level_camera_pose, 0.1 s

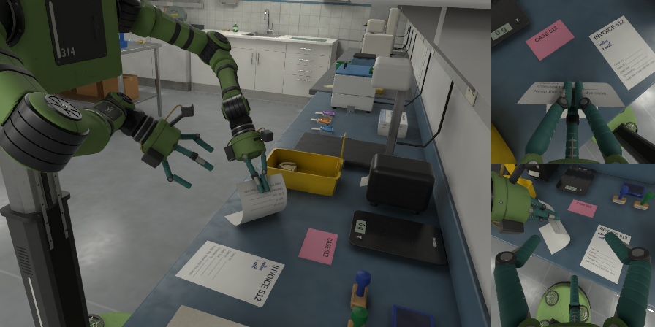R -78 366 764, 81 59 6, 36 -41 -84, 102. L 62 450 835, 34 75 -56, -55 -33 -77, 6. Camera 552, 2 41 91, 100 -4 0
R480591441581559506536459416102 L516613459534575444445467423006

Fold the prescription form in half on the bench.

L516621458540562432441461429008
